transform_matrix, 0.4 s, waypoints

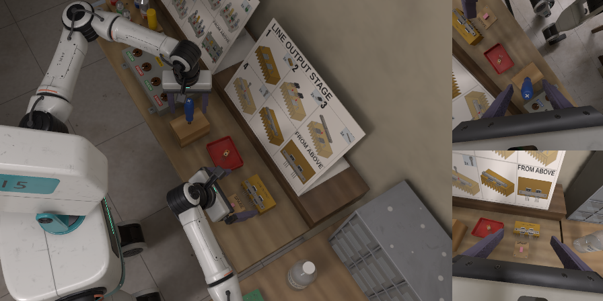R 484 13 142, 63 13 -77, 21 -98 1, 128. L 427 300 164, -1 -1 -100, -96 30 0, 80. Base. Camera 258 -380 1415, 17 38 -91, 95 -32 4
right matrix: 0.749 0.205 0.630 0.484 0.161 -0.979 0.128 0.013 0.643 0.006 -0.766 0.142; gripper: 0.128
left matrix: -0.296 -0.955 -0.005 0.427 -0.955 0.296 -0.007 0.300 0.008 0.003 -1.000 0.164; gripper: 0.080
base: 0.000 0.000 0.000

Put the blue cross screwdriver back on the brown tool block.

right matrix: 0.748 0.205 0.631 0.484 0.161 -0.979 0.128 0.013 0.643 0.006 -0.766 0.142
left matrix: -0.296 -0.953 0.065 0.422 -0.955 0.297 0.007 0.299 -0.026 -0.061 -0.998 0.231
